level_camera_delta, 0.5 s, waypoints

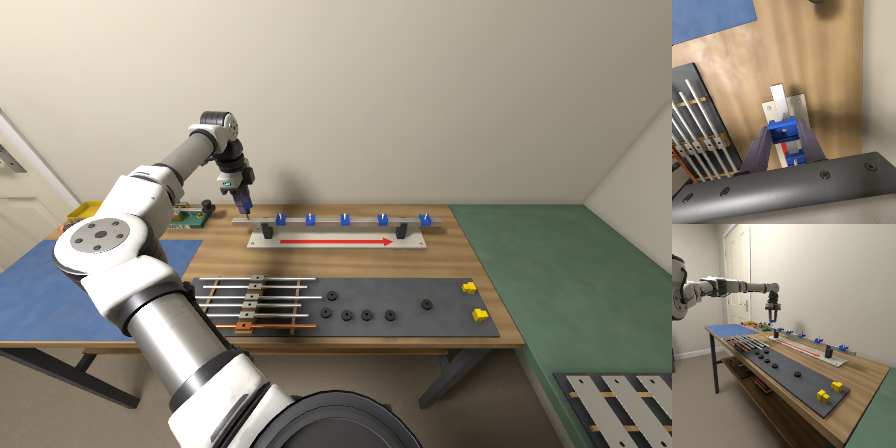R -265 430 564, 1 100 0, 1 0 100, 35. Base. Head 0 42. Camera 1368, 0 67 74, 100 0 0

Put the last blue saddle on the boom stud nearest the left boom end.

R496527500500500500491
